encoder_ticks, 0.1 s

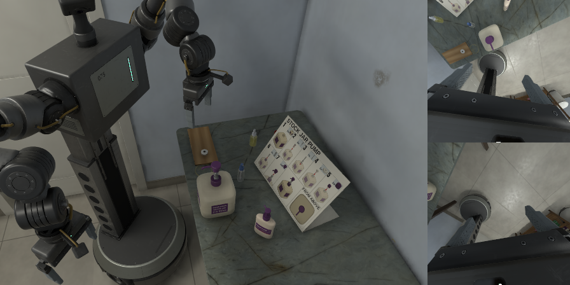R joints -11 118 10 120 -73 23 128, 363 -521 464, 0 0 -100, 0 -100 0, 110. L joints 146 -7 -126 96 -39 51 -161, 457 -21 564, 0 0 -100, 0 -100 0, 110. Torso joints 882. Base. Camera 803 -695 1189, -29 65 -71, 91 41 0
1926,3396,2158,3408,1214,2309,3506,110,3704,1966,614,3138,1609,2624,215,110,882,0,0,2048

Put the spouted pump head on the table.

1934,3394,2155,3413,1211,2308,3506,110,3707,1968,617,3144,1608,2621,219,110,882,27,-1,1994
